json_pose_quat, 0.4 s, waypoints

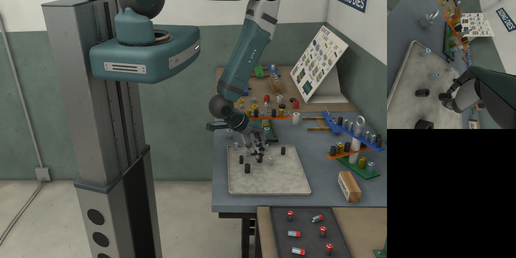R 318 219 42, 38 -14 -91, 34 94 0, 5, tips 15 32 124, 16 59 125, 7 44 71. Base. Camera 507 -787 662, -34 82 -46, 93 36 -4
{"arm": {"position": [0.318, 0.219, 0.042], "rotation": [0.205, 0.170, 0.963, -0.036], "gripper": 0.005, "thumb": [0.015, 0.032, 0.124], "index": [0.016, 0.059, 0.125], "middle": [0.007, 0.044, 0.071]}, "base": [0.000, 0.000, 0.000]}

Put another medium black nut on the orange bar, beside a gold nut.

{"arm": {"position": [0.330, 0.282, 0.078], "rotation": [0.207, 0.122, 0.970, -0.026], "gripper": 0.000, "thumb": [0.016, 0.041, 0.121], "index": [0.018, 0.049, 0.122], "middle": [0.007, 0.044, 0.066]}}
